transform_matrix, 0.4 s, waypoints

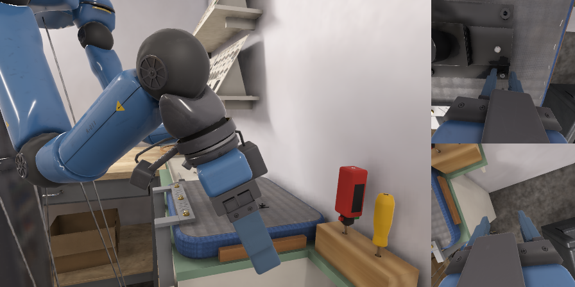R 549 -459 200, 42 4 -91, 10 -99 0, 64. L 540 -74 86, 17 2 -98, 10 -99 -1, 29. Base. Camera 491 -733 368, 3 98 -17, 100 -3 1
right matrix: 0.901 0.104 0.421 0.549 0.094 -0.995 0.045 -0.459 0.424 -0.001 -0.906 0.200; gripper: 0.064
left matrix: 0.979 0.105 0.173 0.540 0.102 -0.994 0.023 -0.074 0.175 -0.005 -0.985 0.086; gripper: 0.029
base: 0.000 0.000 0.000

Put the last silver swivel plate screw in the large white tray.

right matrix: 0.901 0.104 0.421 0.549 0.094 -0.995 0.044 -0.459 0.424 0.000 -0.906 0.200
left matrix: 0.979 0.105 0.175 0.540 0.102 -0.995 0.022 -0.073 0.176 -0.004 -0.984 0.078; gripper: 0.000
